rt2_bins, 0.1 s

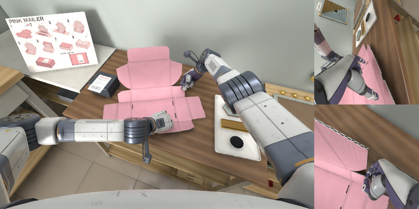R 665 -135 32, -57 43 -70, 80 10 -59, 0, tips 17 37 107, 19 50 108, 7 45 62, -10 43 56, -22 42 51. L 436 -12 65, 51 13 -85, -25 97 0, 71, tips 15 12 123, 16 -105 123, 6 -44 74, -10 -40 66, -21 -39 60. Base. Head 0 55. Camera 123 0 656, 58 0 -81, 0 -100 0

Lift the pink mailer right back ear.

0 129 127 128 129 124 128 255 128 124 129 127 133 131 128 128 128 128 128 128 128 128 128 131 137 127 125 133 126 135 128 127 126 128 130 125 128 128 128 128 128 128 128 128 128 128 128 128 128 128
